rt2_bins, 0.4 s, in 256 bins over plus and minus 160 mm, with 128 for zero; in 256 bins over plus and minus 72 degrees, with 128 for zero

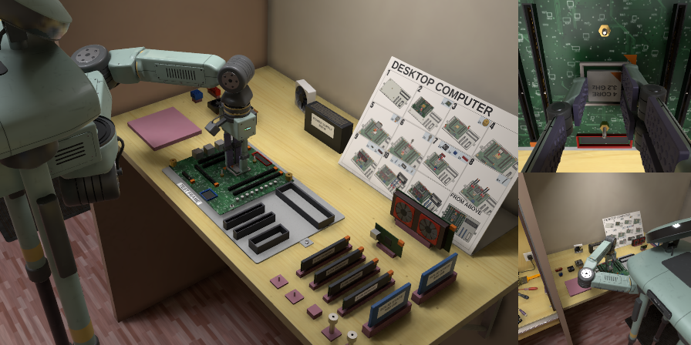R 613 37 887, 0 0 -100, 1 100 0, 31. Base. Camera -71 -976 1761, 48 65 -60, 80 -59 0

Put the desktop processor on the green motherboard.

0 128 128 129 128 129 128 168 128 128 128
